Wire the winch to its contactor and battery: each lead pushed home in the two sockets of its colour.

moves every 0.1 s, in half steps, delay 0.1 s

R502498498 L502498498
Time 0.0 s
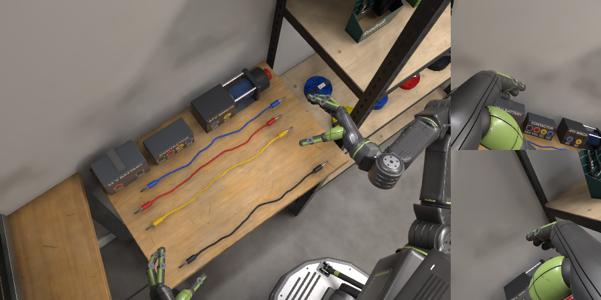C569 R555753366410537524520486597096t515488623i521606624m504606625r487607622l472604602e648766374 L478772280530538587583535456096t515512623i521394624m504394625r487393622l472396602e507826192

Lm500502500
Li498500500m500519499r500511501l500502501
Li496500500m500544485r500542494l502524507
R504498500 Li495500500m502555462r502563467l506554496
Lm502540457r503550448l507561468
Li498500500m502517469l505538455
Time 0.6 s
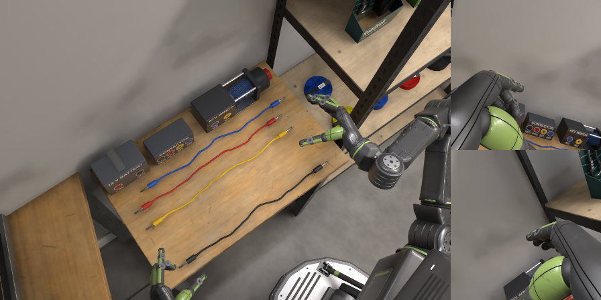C569 R555753366410538524520486597096t515488623i521606624m504606625r487607622l472604602e648766374 L478772280530538587583535456073t515512623i516395624m505453591r489457590l477451597e507826192

Ll501511465
Lm500501494l500500486
Lm500500496r500500498l501500496
Rm500498500 Lr500499496l501499497
Ri498500500m500481499r500489501l500498501 Ll500499497
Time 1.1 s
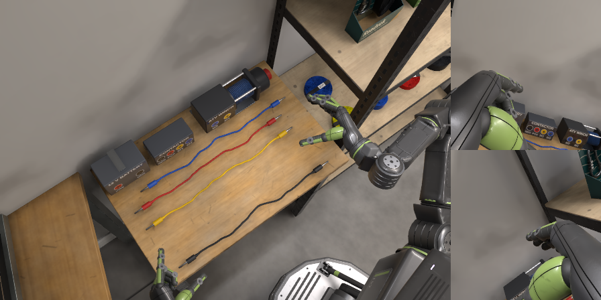C569 R555753366410538524520486597096t515488623i521606624m504606625r487607622l472604602e648766374 L478772280530538587583535456072t515512623i515395624m506456575r490460569l479462562e507826192

Ri496500500m500456485r500458494l502476507 Lr500500498
Ri495500500m502445462r502437467l506446496 Lr500500499
Rm502460456r503450448l507439468
Ri498500500l505462455
Rl501489465
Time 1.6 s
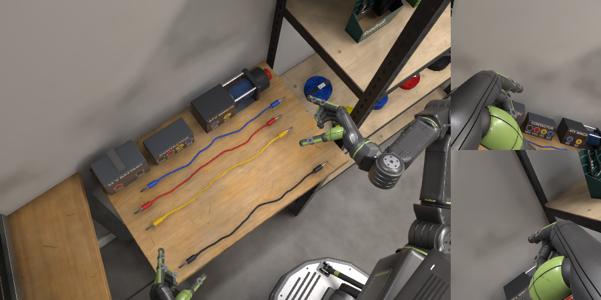C569 R555753366410538524520486597071t515488623i516605624m506544580r490540572l479537570e648766374 L478772280530538587583535456072t515512623i515395624m506456575r490460566l479461560e507826192

Rm500499494l500500486
Rm500500495r500501495l501500495
R502494498l501501497 L504494500
R502484498l500501497e500486500 L504484500e500486500
R502470500l500501499e500472500 L502470500e500472500
